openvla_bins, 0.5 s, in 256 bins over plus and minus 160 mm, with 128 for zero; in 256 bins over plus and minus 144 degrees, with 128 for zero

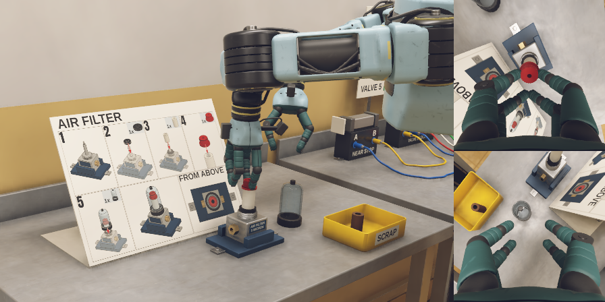R 140 -14 1615, -10 98 -14, -99 -9 9, 47, tips 18 -31 131, 19 32 131, -19 31 131, -19 -31 131. L 30 62 1436, -6 96 27, 25 28 -93, 21, tips 19 18 131, 19 -19 131, -19 -7 127, -19 5 127. Base. Camera 585, 6 -96 -27

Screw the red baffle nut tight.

128 128 128 128 128 128 108 128 128 128 128 128 128 128 128 128 128 128 128 134 131 121 130 95 119 68 128 136 129 128 119 130 128 122 129 128 134 129 128 128 128
